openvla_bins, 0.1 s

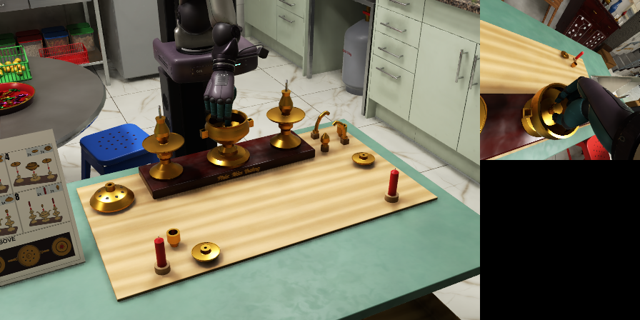R -33 -99 1495, 3 86 50, -15 50 -85, 12, tips 11 26 125, 19 61 127, 7 44 70, -10 42 62, -22 41 56. Base. Camera 809, -3 -86 -50

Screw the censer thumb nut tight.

128 128 128 128 128 128 0 124 114 132 125 142 133 128 128 128 128 128 128 128 128 128 128 128 128
